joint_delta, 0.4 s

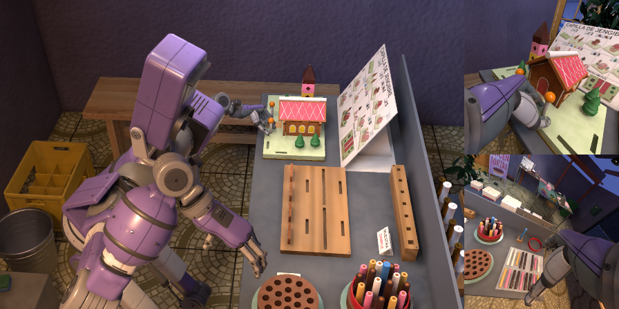R joints 148 62 -64 108 -86 110 -134, 417 -270 1284, 0 0 -100, 100 0 0, 96, tips 15 -12 123, 21 106 124, 4 106 125, -13 107 122. L joints 2 12 86 98 67 -65 13, 166 636 841, 71 -16 -68, -22 -97 0, 14, tips 15 -26 125, 15 -68 126, 7 -43 74, -10 -40 66. Torso joints 414. Base. Camera 715 -905 2171, -31 68 -66, 92 39 -3

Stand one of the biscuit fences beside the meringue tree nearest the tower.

L446523550504562446496499t500500500i500500500m500500500r500500500 B500500500
